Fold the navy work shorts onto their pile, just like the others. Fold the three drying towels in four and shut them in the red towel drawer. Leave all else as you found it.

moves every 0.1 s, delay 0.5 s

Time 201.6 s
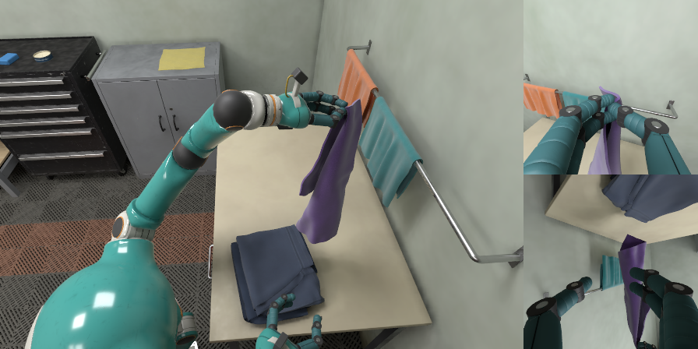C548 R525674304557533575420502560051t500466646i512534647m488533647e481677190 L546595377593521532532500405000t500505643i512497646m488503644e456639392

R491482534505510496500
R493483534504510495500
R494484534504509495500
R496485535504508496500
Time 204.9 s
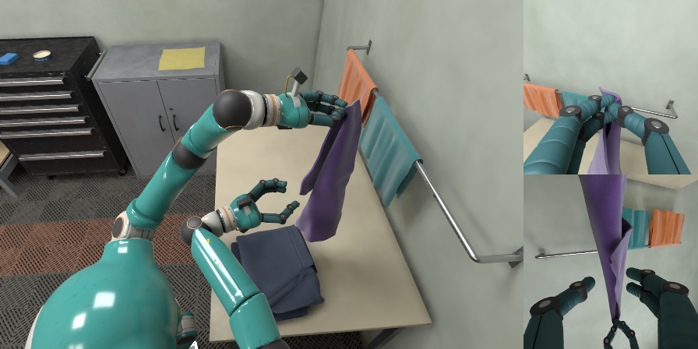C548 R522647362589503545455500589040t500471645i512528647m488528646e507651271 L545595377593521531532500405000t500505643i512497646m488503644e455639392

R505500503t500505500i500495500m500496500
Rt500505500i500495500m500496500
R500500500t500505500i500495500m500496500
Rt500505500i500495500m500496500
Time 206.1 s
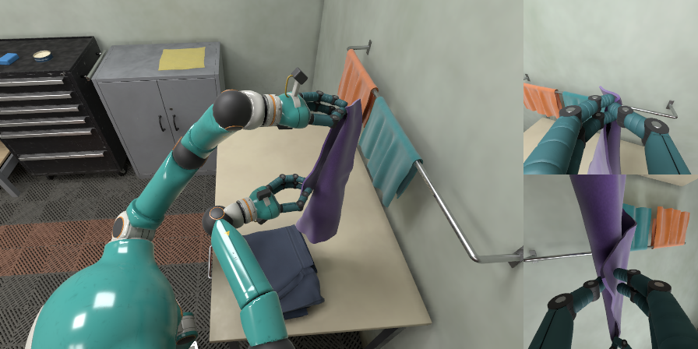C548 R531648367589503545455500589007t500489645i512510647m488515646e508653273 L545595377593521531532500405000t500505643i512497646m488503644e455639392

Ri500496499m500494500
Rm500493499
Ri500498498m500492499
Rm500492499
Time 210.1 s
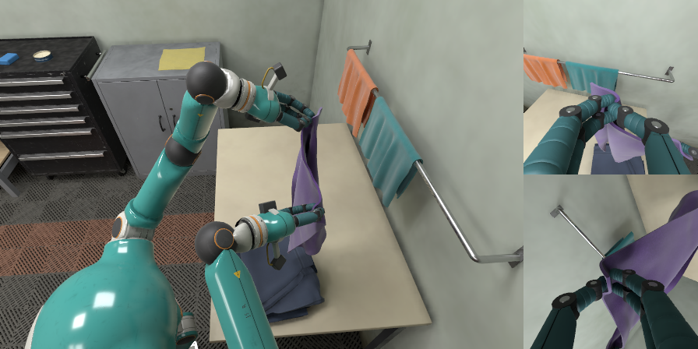C548 R533630336580535549444572540000t500491646i512506647m488507648e507650248 L528603378582552523527501404000t500505643i512497646m488503644e451636392

R500489489485496497500 L491511496499501505500
R499490489485496497500 L491510495498501505500
R499490489485496497500 L491510494498501506500e495499503
R500491490486497497500t500525486 L492510494499501506500e492496503
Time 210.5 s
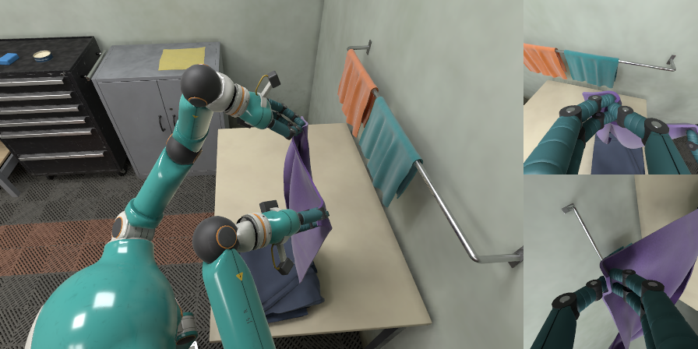C548 R533625329578543545445581519000t500491646i512506647m488507648e504646247 L523608377578559521526500403000t500505643i512497646m488503644e451637394

R500492491488497497500 L492508495499501505500e492496504
R500495493491498498500 L494507497499500504500e495498503
R501497494493499499500 L496505498499500503500e497499502
R500498498 Le498500501
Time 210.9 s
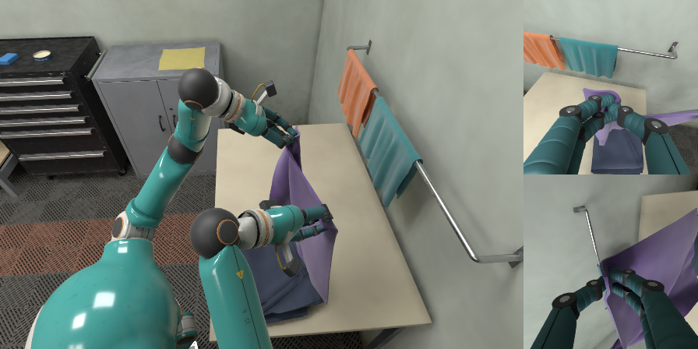C548 R533620324577550539448585494000t500491646i512506647m488507648e501643249 L518614374572566518524500403000t500505643i512497646m488503643e451638396

hold
hold
hold
hold
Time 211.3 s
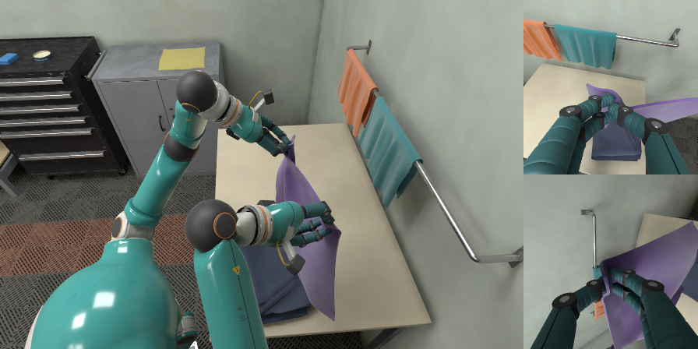C548 R533618321578553534451585480000t500491646i512506647m488507648e499640249 L516617372569571517524500403000t500505643i512498646m488503644e449636397

hold
hold
hold
hold
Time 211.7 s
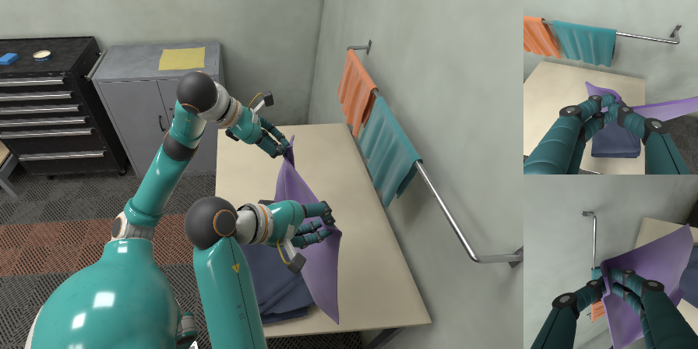C548 R533617321578553534451585479000t500491646i512506647m488507648e498640250 L516617372568571517524500403000t500505643i512498646m488503644e449636397

hold
hold
hold
hold
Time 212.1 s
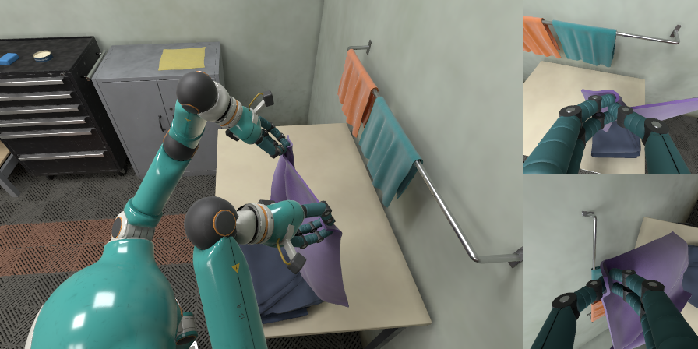C548 R533617321578553534451585479000t500491646i512506647m488507648e498640250 L516617372568571517524500403000t500505643i512498646m488503644e449636397

hold
hold
hold
hold
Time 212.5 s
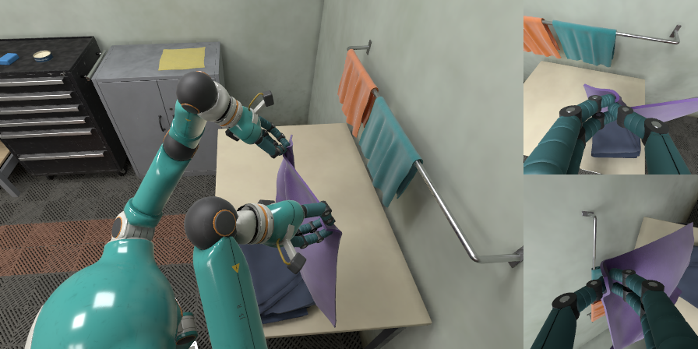C548 R533617321578553534451585479000t500491646i512506647m488507648e498640250 L516617372568571517524500403000t500505643i512498646m488503644e449636397

hold
hold
hold
hold
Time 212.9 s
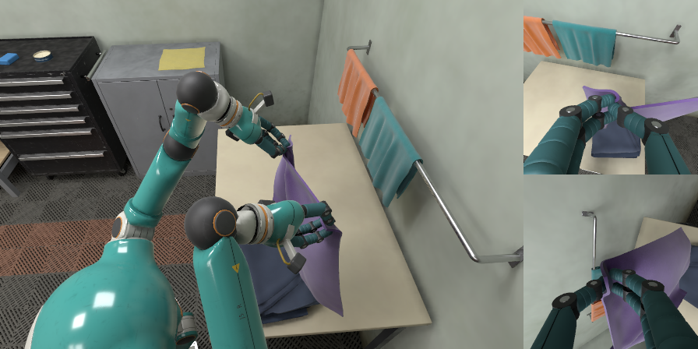C548 R533617321578553534451585479000t500491646i512506647m488507648e498640250 L516617372568571517524500403000t500505643i512498646m488503644e449636397

hold
hold
hold
hold
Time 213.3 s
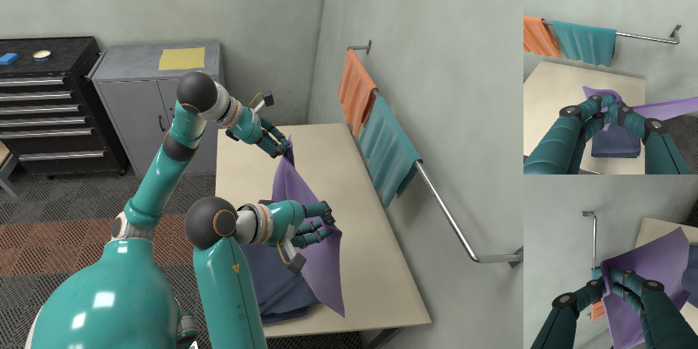C548 R533617321578553534451585479000t500491646i512506647m488507648e498640250 L516617372568571517524500403000t500505643i512498646m488503644e449636397

hold
hold
hold
hold
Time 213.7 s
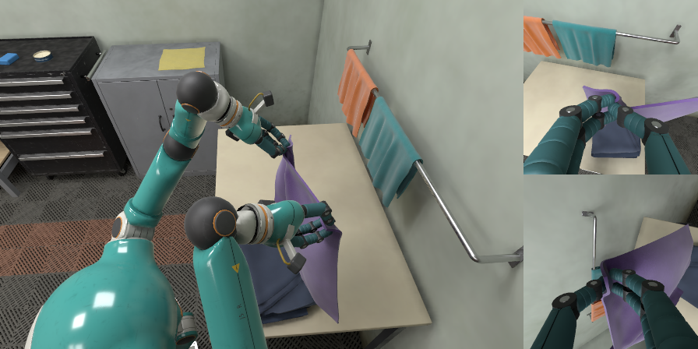C548 R533617321578553534451585479000t500491646i512506647m488507648e498640250 L516617372568571517524500403000t500505643i512498646m488503644e449636397

B500502500
B499504499
B499506498
B499508498
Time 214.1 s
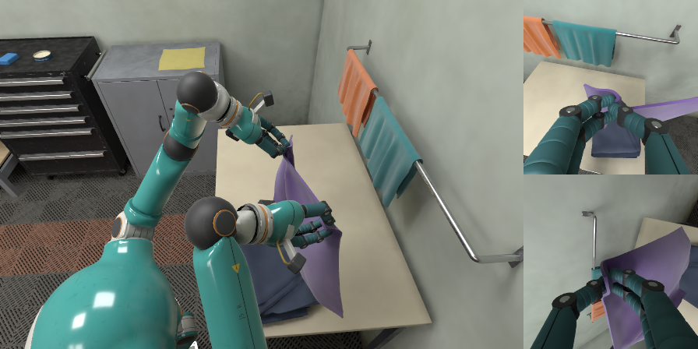C548 R533617321578553534451585479000t500491646i512506647m488507648e498640250 L516617372568571517524500403000t500505643i512498646m488503644e449636397

B498511498
B498513497
B498515496
B498518495
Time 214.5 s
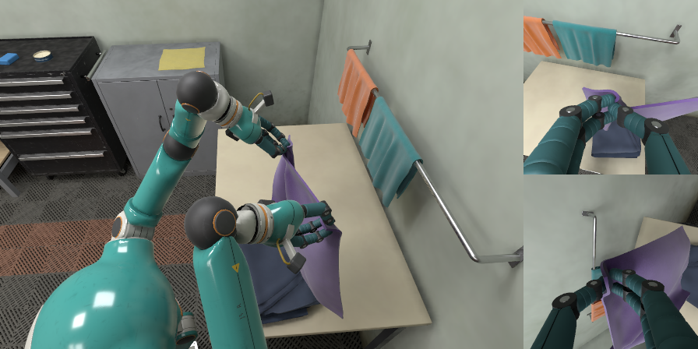C548 R532617321578553534451585479000t500491646i512506647m488507648e497640251 L515617373569571516523500403000t500505643i512498646m488503644e448636398

B497520495
B497522495
R499500500 B496524494
B496527493
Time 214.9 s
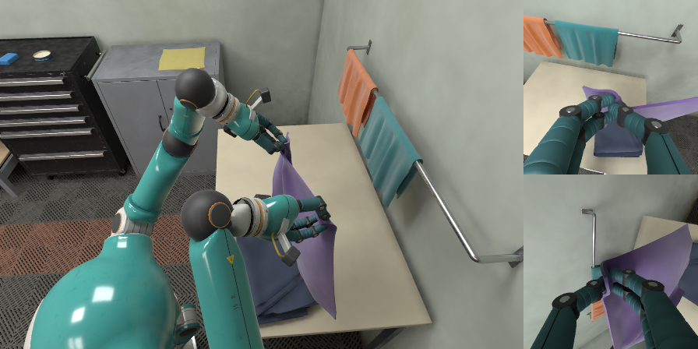C548 R530617325578553533451585480000t500491646i512506647m488507648e495640255 L514617376569571516523500403000t500505643i512498646m488503644e447636403

B496529493
R500500501499499500500 B496530493
R500500501 B496531493
R500500500500500500500 B495533492
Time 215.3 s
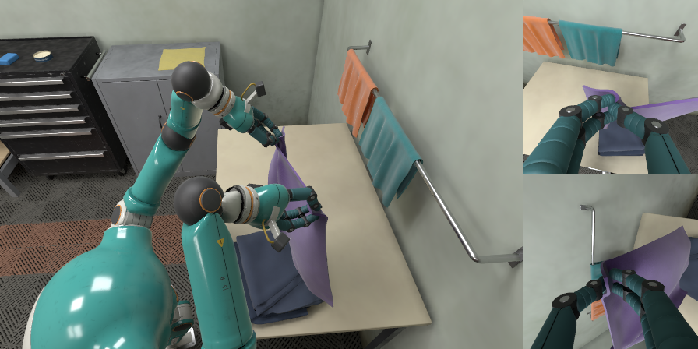C548 R527617331578553532451585481000t500491646i512506647m488507648e490640262 L511617383569571515521500402000t500505643i512498646m488503644e444636410

B495534492
B495536491
B495537491
B495538491
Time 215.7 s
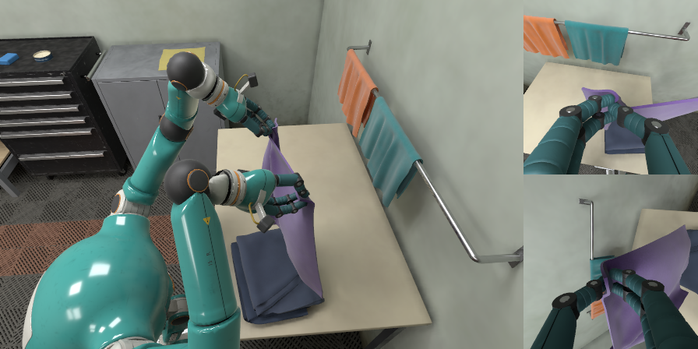C548 R522617339579553531450585481000t500491646i512506647m488507648e483640271 L507617392569571514519500402000t500505643i512498646m488503644e440636421

B495539491
B494539490
B494540490
L499500500 B494540490
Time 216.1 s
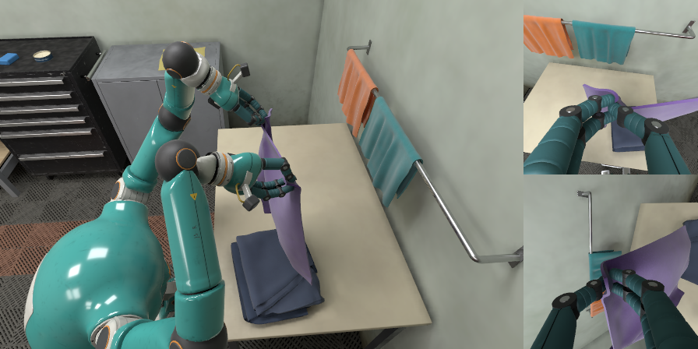C548 R515617351580553528450585482000t500491646i512506647m488507648e475640283 L502617404569571512516500401000t500505643i512497646m488503644e437636433

B495541490
B495541490
B494541490
B494540490
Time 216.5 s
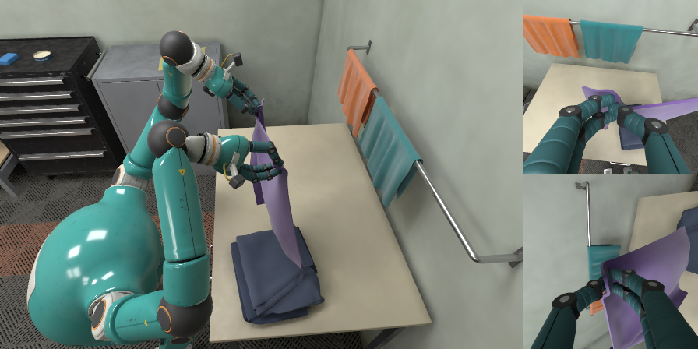C548 R510618361580553526449585484000t500491646i512506647m488507648e467640296 L497617415570571510514500401000t500505643i512497646m488503644e433636448

B494540490
B495540490
B495540491
B495539491
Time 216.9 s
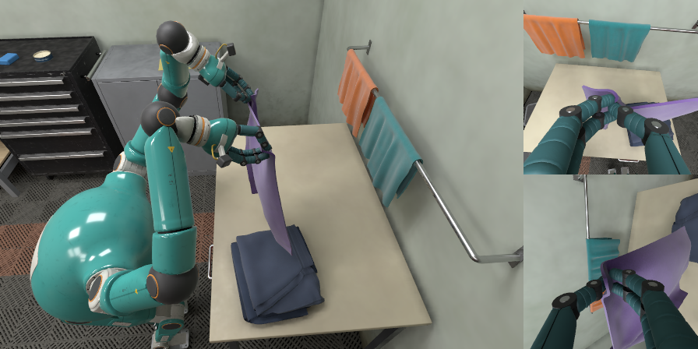C548 R503618376581553524449585485000t500491646i512506647m488507648e459640310 L492617429570571507510500401000t500505643i512497646m488503644e429636463

B494537491
B495536491
B495535491
B495534492
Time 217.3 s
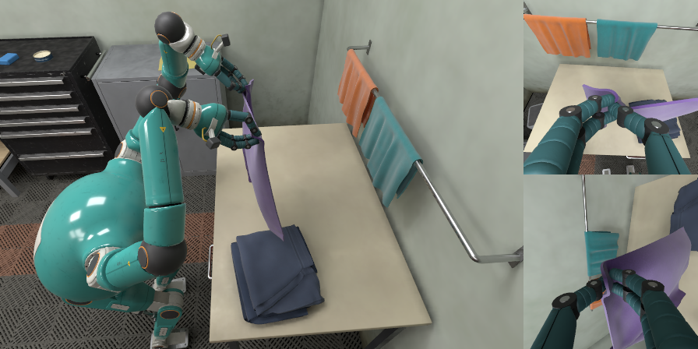C548 R497617386582553521448585487000t500491646i512506647m488507648e451640324 L488617440570571506508500400000t500505643i512497646m488503644e426636477

B495532492
B496531493
B496529493
B496527493
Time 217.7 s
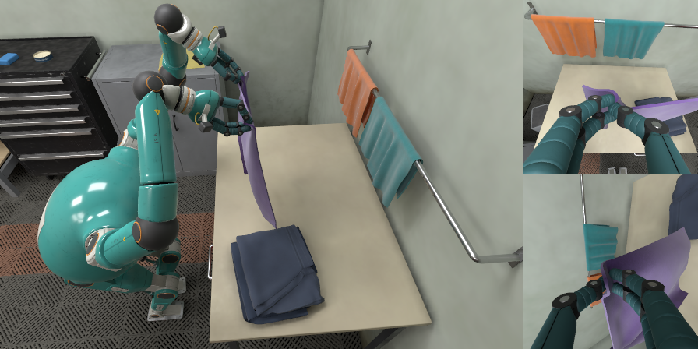C548 R492617400583553519448585488000t500491646i512506647m488507648e445640337 L484617454570571503505500400000t500505643i512497646m488503644e423636491

B496525493
B497524494
B497522495
B497519496
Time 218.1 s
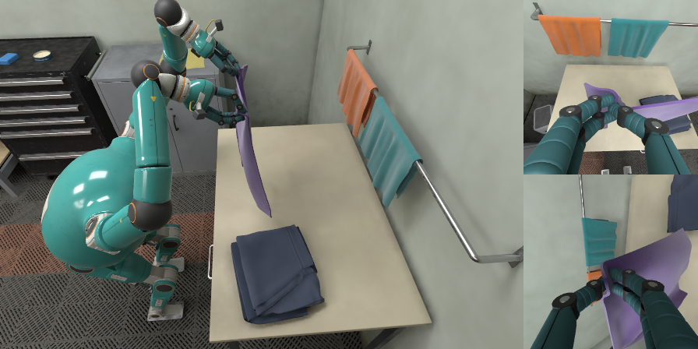C548 R488617409583553517448585489000t500491646i512506647m488507648e439640348 L482617463570571502503500400000t500505643i512497646m488503644e422636503

B498517496
B498515496
B498512497
B498510498
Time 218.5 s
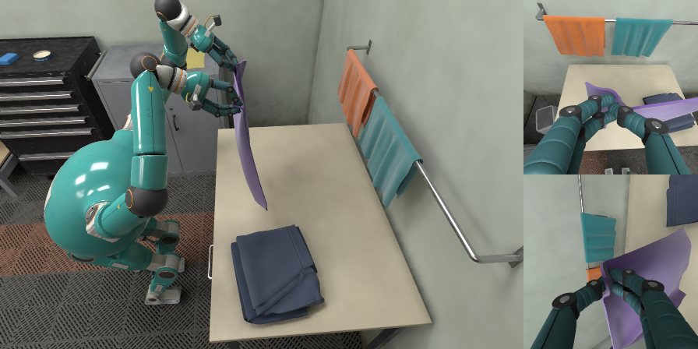C548 R485617417583553516448585490000t500491646i512506647m488507648e435640357 L480617471570571501501500400000t500505643i512497646m488503644e420636511

B499507498
B500505499
hold
hold
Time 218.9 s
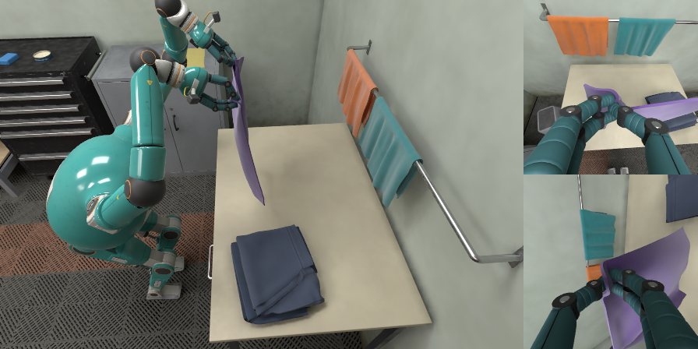C548 R483617423583553515447585491000t500491646i512506647m488507648e433640362 L479617477570571500500500400000t500505643i512497646m488503644e420636517

hold
hold
hold
hold
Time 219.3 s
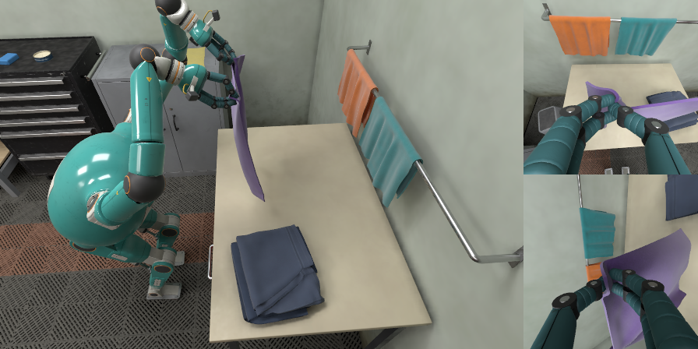C548 R483617425583553514447585491000t500491646i512506647m488507648e432640364 L479617479570571500499500400000t500505643i512497646m488503644e420636519

hold
hold
hold
hold
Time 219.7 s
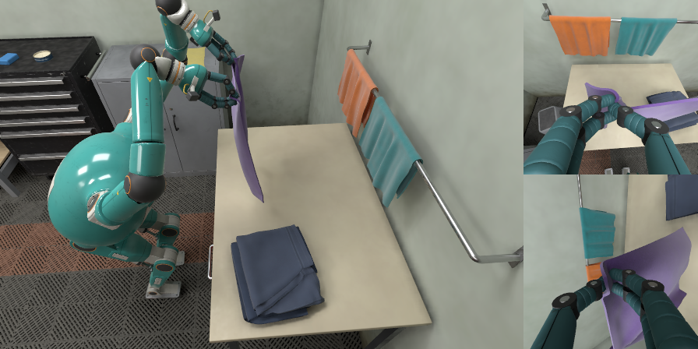C548 R483617424583553514447585491000t500491646i512506647m488507648e432640364 L478617479570571500499500400000t500505643i512497646m488503644e420636519

hold
hold
hold
hold
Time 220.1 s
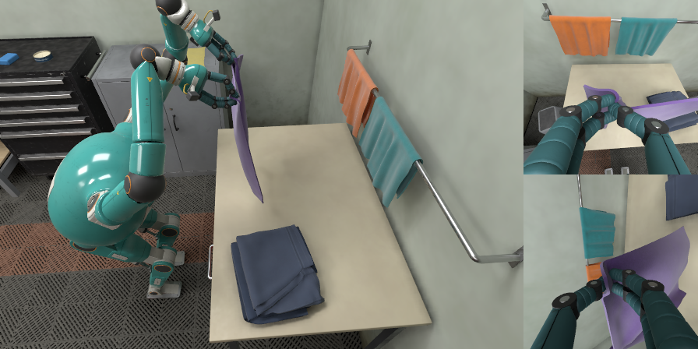C548 R483617424583553514447585491000t500491646i512506647m488507648e432640364 L478617479570571500499500400000t500505643i512497646m488503644e420636519

hold
hold
hold
hold
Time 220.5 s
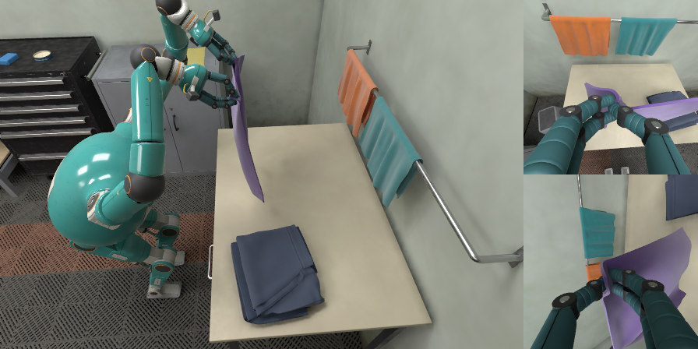C548 R483617424583553514447585491000t500491646i512506647m488507648e432640364 L479617479570571500499500400000t500505643i512497646m488503644e420636519

hold
hold
hold
hold
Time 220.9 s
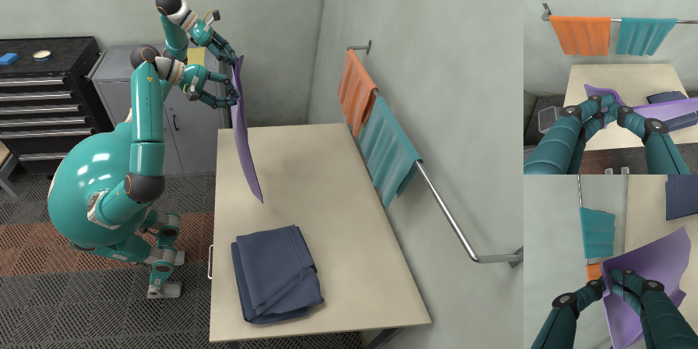C548 R483617424583553514447585491000t500491646i512506647m488507648e432640364 L479617479570571500499500400000t500505643i512497646m488503644e420636519

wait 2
B495500500
B482500500
B466500500
B455500500
B454500500
B463500500
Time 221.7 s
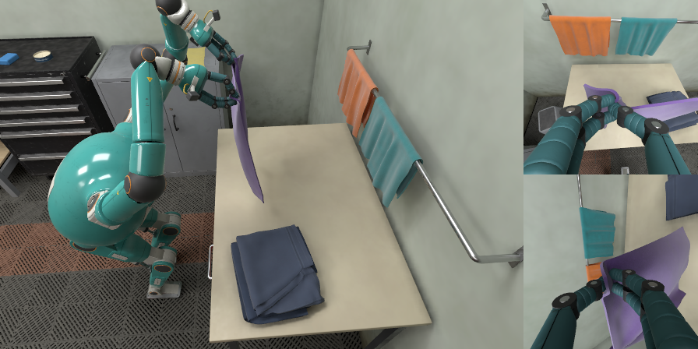C548 R483618424583553514447585491000t500491646i512506647m488507648e432640364 L479618479570571500499500400000t500505643i512497646m488503644e419636519

B480500500
hold
hold
hold
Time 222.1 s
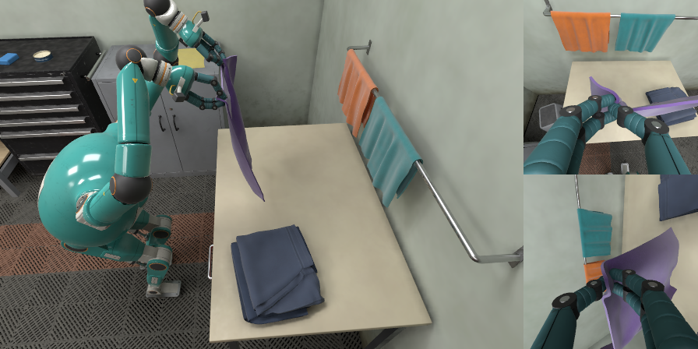C548 R468617423583553514448585491000t500491646i512506647m488507648e415640363 L463617478570571500499500400000t500505643i512497646m488503644e402636518

hold
hold
hold
hold
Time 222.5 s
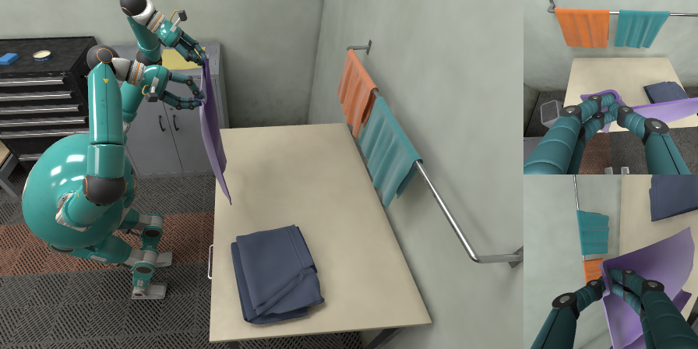C548 R461618423583553514447585491000t500491646i512506647m488507648e410640362 L456618477570571500499500400000t500505643i512497646m488503644e397636517

hold
hold
hold
hold
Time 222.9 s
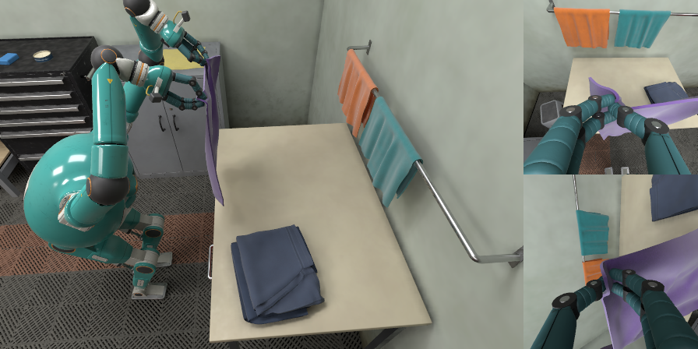C548 R461617423583553514447585491000t500491646i512506647m488507648e410640362 L456617477570571500499500400000t500505643i512497646m488503644e397636517

hold
hold
R498506499500500501500 L499504499
R497513498500500502500 L498510499
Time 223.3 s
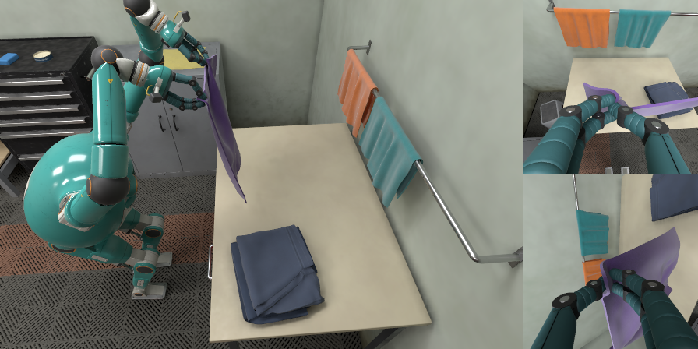C548 R461617423583553514447585491000t500491646i512506647m488507648e410640362 L456617477570571500499500400000t500505643i512497646m488503644e397636517

R496519498499500503500 L498516498
R495524498499500504500 L497519498
R495526498499500505500 L497521498
R495527498499500505500 L498521498
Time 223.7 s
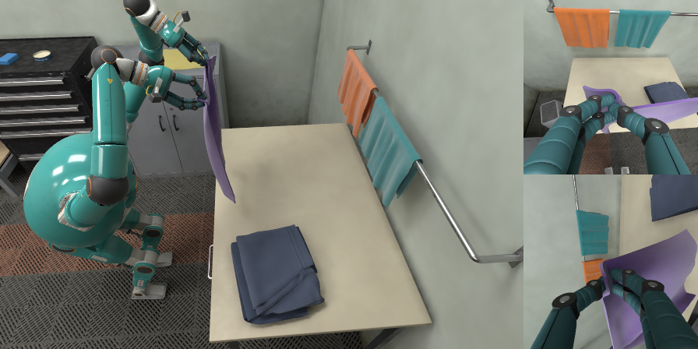C548 R460618422583554514447584491000t500491646i512506647m488507648e410640362 L456618477570571500499500400000t500505643i512497646m488503644e398637518

R495527498499500505500 L499521498
R496528499499500506500 L500522499500500501500
R496528500499500506500 L500523500500500503500
R497528500499500506500e503508493 L500523500500500504500
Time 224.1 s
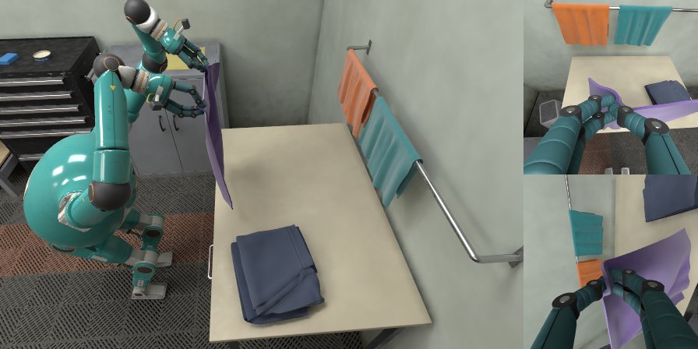C548 R458628422580558514443581490000t500491646i512506647m488507648e412644358 L455626476571571500499500400000t500505643i512497646m488503644e400641523

R498525499499500506500e502506494 L501521499500500503500
R501521500499500506500 L503518499500500502500
R509516501499500506500 L511514501
R519512502499500505500 L520512502500500501500
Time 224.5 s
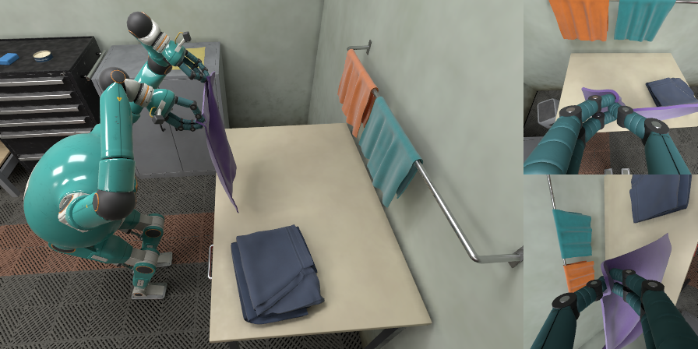C548 R457639421576563513438577489000t500491646i512506647m488507648e415648355 L455634475570571500499500400000t500505643i512497646m488503644e403646528

R526509502499500504500 L527511502
R529509502499500504500 L531510502
R528508503500500503500 L530509502
R526508502500500502500 L528508502
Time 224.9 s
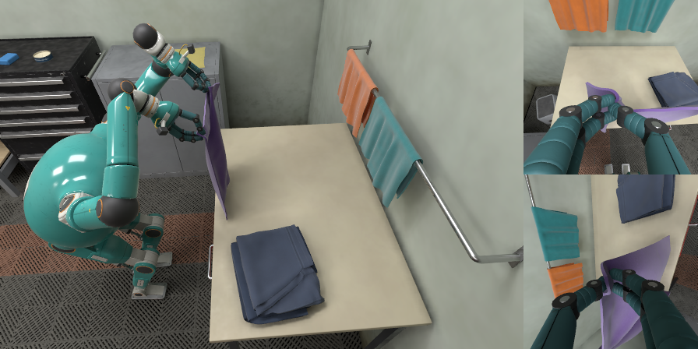C548 R456649421571570512431572488000t500491646i512506647m488507648e416651353 L456643475567574500499500400000t500505643i512497646m488503644e405650530

R525507502 L526507502
R525506502500500501500 L526507502
R525507502500500501500 L526507502
R525507503500500501500e504502507 L526508502
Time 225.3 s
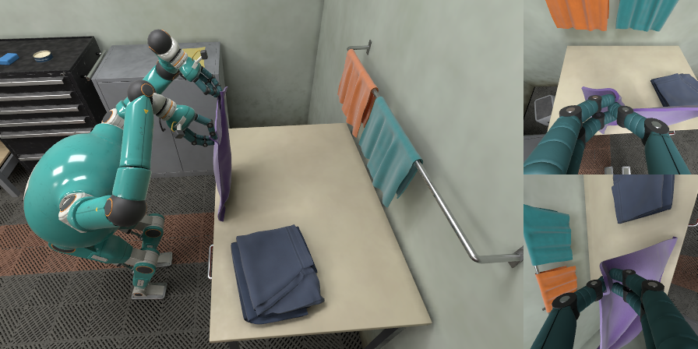C548 R469654422566575511426567488000t500491646i512506647m488507648e420654356 L469648476566575500499500400000t500505643i512497646m488503644e408653529

R525508502 L526509502
R524509502500500500500 L525510502499500499500
R525512502 L525511502499500498500
R524511503 L524512502500500498500
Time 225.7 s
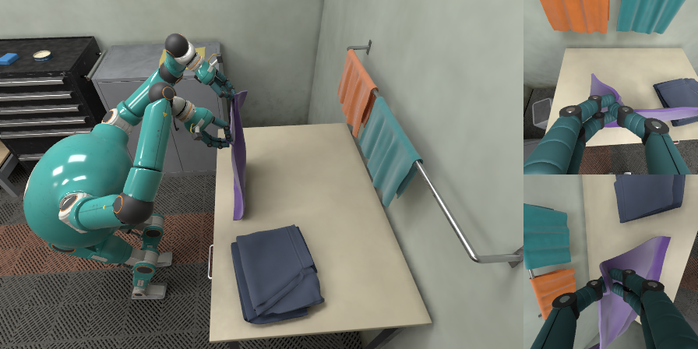C548 R478656423564576511425565487000t500491646i512506647m488507648e423656360 L479651477566575500499500400000t500505643i512497646m488503644e411655526

R523512502 L524513502500500498500
R523512502 L524513502500500498500
R523513502 L523514502500500498500
R522514502 L523514502
